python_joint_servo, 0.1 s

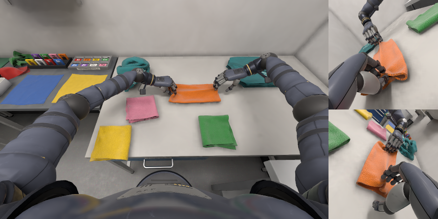R joints 68 43 -68 42 123 -87 -96, 601 -330 870, 0 21 -98, 3 98 21, 56, tips 15 12 124, 21 83 125, 4 84 126, -13 82 122, -28 84 109. L joints 64 18 -79 58 131 -48 -80, 597 -46 837, 2 -44 -90, -4 90 -44, 0, tips 20 -50 120, 21 -63 127, 3 -51 122, -13 -51 122, -28 -53 110. Torso joints 673. Base. Head 0 56. Camera 121 0 1372, 56 0 -83, 0 -100 0
right.servo_j([1.184, 0.750, -1.181, 0.729, 2.154, -1.511, -1.682])
right.gripper.move(0.056)
right.move_thumb(0.015, 0.012, 0.124)
right.move_index(0.021, 0.083, 0.125)
right.move_middle(0.004, 0.084, 0.126)
right.move_ring(-0.013, 0.082, 0.122)
right.move_little(-0.028, 0.084, 0.109)
left.servo_j([1.110, 0.319, -1.375, 1.007, 2.285, -0.837, -1.404])
left.gripper.move(0.000)
left.move_thumb(0.020, -0.050, 0.120)
left.move_index(0.021, -0.063, 0.127)
left.move_middle(0.003, -0.051, 0.122)
left.move_ring(-0.013, -0.051, 0.122)
left.move_little(-0.028, -0.053, 0.110)
torso.move(0.673)
base.move(0.000, 0.000, 0.000)
head.move(-0.001, 0.976)

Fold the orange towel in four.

right.servo_j([1.195, 0.743, -1.177, 0.683, 2.148, -1.539, -1.706])
right.gripper.move(0.058)
right.move_thumb(0.015, 0.011, 0.124)
right.move_index(0.020, 0.084, 0.125)
right.move_middle(0.005, 0.084, 0.125)
right.move_ring(-0.013, 0.083, 0.122)
right.move_little(-0.027, 0.086, 0.109)
left.servo_j([1.110, 0.319, -1.376, 1.006, 2.284, -0.836, -1.403])
left.move_thumb(0.021, -0.077, 0.101)
left.move_index(0.020, -0.033, 0.114)
left.move_middle(0.004, -0.045, 0.119)
